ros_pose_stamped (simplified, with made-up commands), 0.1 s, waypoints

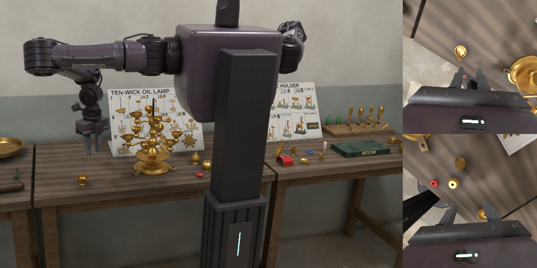R 369 -153 920, 0 1 -100, 79 -61 0, 62. L 325 375 920, 0 0 -100, 50 -87 0, 30. Base. Camera -1130 516 1536, 87 -34 -35, -34 -94 6
right_pose: {position: {x: 0.3693, y: -0.1526, z: 0.9199}, orientation: {x: -0.897, y: -0.442, z: -0.002, w: 0.002}}
right_gripper: {position: 0.0616}
left_pose: {position: {x: 0.3246, y: 0.3746, z: 0.9196}, orientation: {x: 0.966, y: 0.257, z: -0.001, w: 0.001}}
left_gripper: {position: 0.0301}
base: {forward: 0.0000, left: 0.0000, turn_left: 0.000}

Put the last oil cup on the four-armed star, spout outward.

right_pose: {position: {x: 0.3698, y: -0.1529, z: 0.9196}, orientation: {x: -0.897, y: -0.442, z: -0.002, w: 0.002}}
left_pose: {position: {x: 0.3294, y: 0.4176, z: 0.8536}, orientation: {x: 0.972, y: 0.234, z: 0.004, w: 0.001}}
left_gripper: {position: 0.0571}
